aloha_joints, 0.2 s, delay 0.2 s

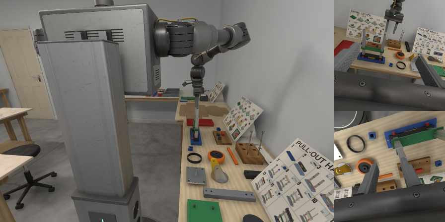R joints 101 49 -123 115 -64 -4 -117, 450 -355 1066, 1 0 -100, 100 -1 1, 43. L joints 82 47 -119 111 12 25 -113, 468 72 1187, 0 -99 -15, -100 0 0, 110. Torso joints 935. Base. Camera -522 -292 1353, 94 13 -33, 13 -99 -2
[1.431, 0.824, -2.070, 1.929, 0.218, 0.441, -1.977, 1.00, 1.763, 0.863, -2.154, 2.002, -1.121, -0.072, -2.038, 0.39, 0.935, 0.000, 0.000, 0.000]

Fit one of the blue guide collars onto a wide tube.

[1.432, 0.824, -2.069, 1.927, 0.217, 0.442, -1.976, 1.00, 1.626, 0.859, -2.169, 2.191, -1.089, -0.283, -1.824, 0.39, 0.935, 0.000, 0.000, 0.000]
